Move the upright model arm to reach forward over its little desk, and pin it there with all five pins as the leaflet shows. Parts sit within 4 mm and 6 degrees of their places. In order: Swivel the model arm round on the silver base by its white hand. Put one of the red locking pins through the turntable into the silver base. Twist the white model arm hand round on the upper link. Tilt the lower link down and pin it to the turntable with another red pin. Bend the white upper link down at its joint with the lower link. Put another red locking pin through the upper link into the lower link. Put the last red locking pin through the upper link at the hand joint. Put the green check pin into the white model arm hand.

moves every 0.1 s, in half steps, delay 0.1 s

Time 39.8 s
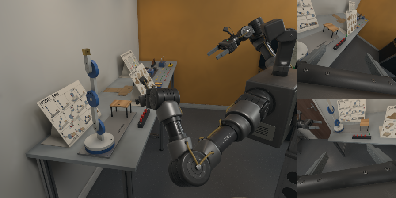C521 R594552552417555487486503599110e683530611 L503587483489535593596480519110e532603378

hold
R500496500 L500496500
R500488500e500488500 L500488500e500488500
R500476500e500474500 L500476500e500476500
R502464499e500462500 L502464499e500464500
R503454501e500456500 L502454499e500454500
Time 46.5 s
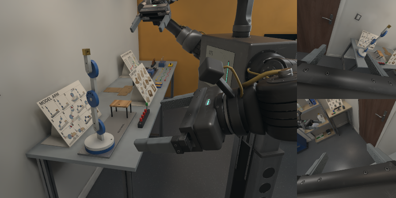C521 R498508453463555425411503546110e503486560 L502543340418535545540479589110e605559303

B520500500
B507500499
B501500492
B499500480
R502498503 B499500466
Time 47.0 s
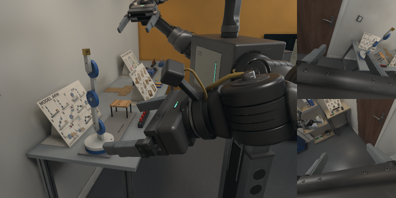C521 R489508453462555426412503547110e495486559 L492542339419535546541479589110e595559301

L493502505 B500500453
L492502506 B500500443
R496500505 B500500435
B500500430
R507498503 L504496502 B500500427
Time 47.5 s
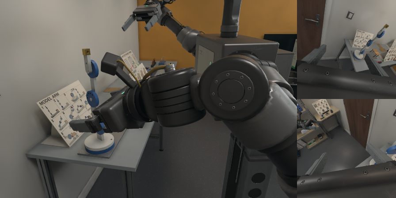C521 R489508472449555434422503563110e515486576 L471543360429535560557479580110e565559303

B500500426
B500500429
B500500433
B500500441
B500500450
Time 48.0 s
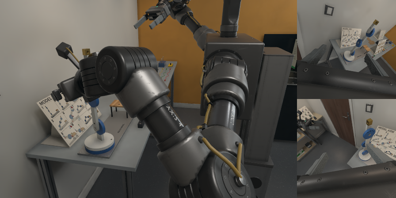C521 R497508500433555450442503581110e549486593 L449542397447535577576480561110e524559317

B500500461
R501500497 L502500496 B500500474
B500500487
R497500495 L499500496
L499500496
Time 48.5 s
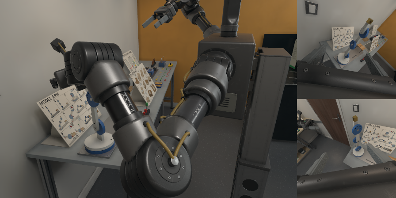C521 R504508513427555459453503588110e567486598 L442542416458535584584480551110e505559327

hold
hold
hold
R489510505498500501500 L496508508501498494500
R475522505494498502500 L493518515504494488500
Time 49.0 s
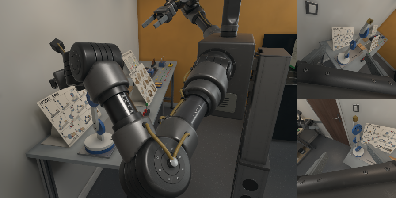C521 R503508512427555459453503588110e567486597 L442542416458535584584480551110e506559327

R455544512491498504500 L486530526508492480500
R439564520486498505494 L482536537507490476500
R428584532483500507500 L481536547507490476500
R423600540483504507479 L486532551506492477500
R430612543486508507500 L492524552505494479500e479460505
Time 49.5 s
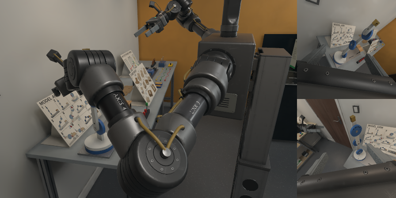C521 R491520515426549454452509587104e560503604 L439550423458538583575463555110e504555327

R441618545487512506486 L494516548503496483489
R454624546491516504500e507618524 L496510551501498487500
R462628548493518500488 L497506560498500489477
R476634550498520497500 L499500573493500490500
R487638552499522496488 L503494585492500491491
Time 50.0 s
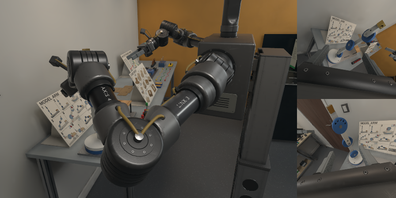C521 R476551527419542458461516591064e559534611 L437554436462542582567452556088e493554335

R502636552503522493500 L508482596488502496500e406484600
R512638550506522491490 L510474600484502501492e415450595
R524636546508522490500 L511462594482500505500e423418594
R534638542510522486495 L514456585481496511492e438402583
R544634540511520485500 L514446573481496518500e453392583
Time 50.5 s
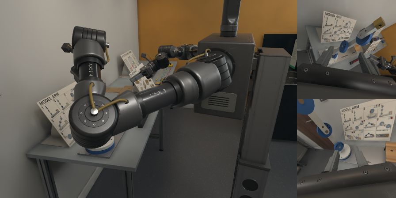C521 R477586540416549475480515597041e567559612 L438550460464553577566457561071e471548358

R553634539514520481500 L515442565480496521497e467386579
R559628537514518481500 L515436558483494524500e480382574
R559622533514516481500 L513430554483492528500e495370571
R548616528513512484500 L508434550484492530500e507376570
R529606524511510488500 L499442549486492529500e514390566
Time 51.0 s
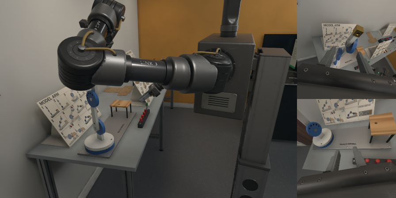C521 R490620549423563495498505600036e579575611 L441535477449556566569481570060e463518378

R504594517506506491500 L488462547490492524500e513420559
R487578509 L478480542492494517500e511446548
R479556505 L474500532497498509500e508470529
R482536502 L476508521e506482513
R488516501 L488508511501500502500
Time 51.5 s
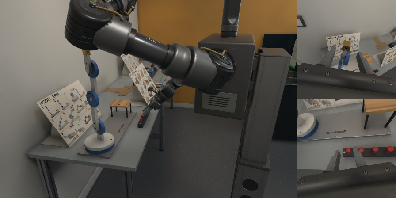C521 R491643553427569502503501600036e584587606 L438526488436551558567500574060e466500391

hold
hold
hold
R500500500
R498504501500500500497 L497504502500500500495
